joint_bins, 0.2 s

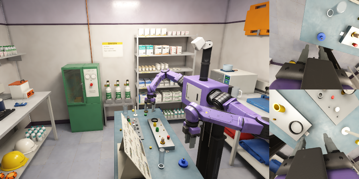R joints 137 81 29 131 -73 -76 20, 396 -286 111, 12 13 -98, 74 -67 0, 63. L joints 147 96 40 129 -47 -122 77, 370 370 202, 0 0 -100, 0 -100 0, 36. Torso joints 826. Base. Camera 850 1047 792, -22 -92 -32, -97 23 -1

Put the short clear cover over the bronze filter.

132 169 135 113 134 84 100 172 128 129 128 128 127 128 128 97 129 128 128 128
